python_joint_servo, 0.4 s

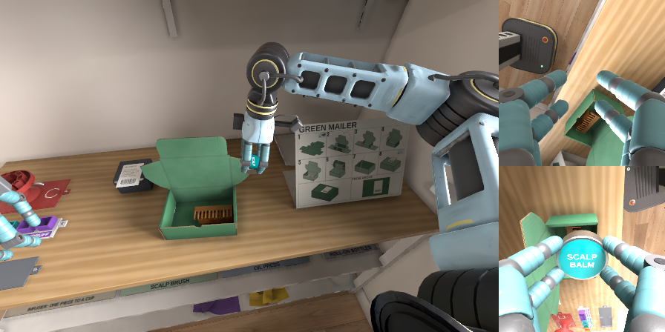R joints 107 50 -95 104 -76 88 74, 472 -168 300, 4 11 -99, -94 34 0, 38, tips 19 -26 130, 19 28 131, -19 27 131, -19 -27 131. L joints 106 66 -89 113 -77 102 64, 422 274 320, -1 0 -100, 96 26 -1, 29, tips 19 23 131, 19 -23 131, -19 -23 131, -19 23 131. Torso joints 806. Base. Camera 130 -27 649, 66 -26 -71, -36 -93 0
right.servo_j([1.862, 0.864, -1.663, 1.819, -1.327, 1.528, 1.300])
right.gripper.move(0.038)
right.move_thumb(0.019, -0.026, 0.130)
right.move_index(0.019, 0.028, 0.131)
right.move_middle(-0.019, 0.027, 0.131)
right.move_ring(-0.019, -0.027, 0.131)
left.servo_j([1.852, 1.150, -1.552, 1.970, -1.352, 1.779, 1.109])
left.gripper.move(0.029)
left.move_thumb(0.019, 0.023, 0.131)
left.move_index(0.019, -0.023, 0.131)
left.move_middle(-0.019, -0.023, 0.131)
left.move_ring(-0.019, 0.023, 0.131)
torso.move(0.806)
base.move(0.000, 0.000, 0.000)

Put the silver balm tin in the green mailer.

right.servo_j([1.863, 0.871, -1.662, 1.825, -1.326, 1.529, 1.300])
right.gripper.move(0.023)
right.move_thumb(0.019, -0.019, 0.129)
right.move_index(0.020, 0.015, 0.128)
right.move_middle(-0.018, 0.014, 0.128)
right.move_ring(-0.018, -0.016, 0.129)
left.servo_j([1.854, 1.150, -1.551, 1.976, -1.351, 1.780, 1.116])
left.gripper.move(0.030)
base.move(0.043, 0.080, -0.188)
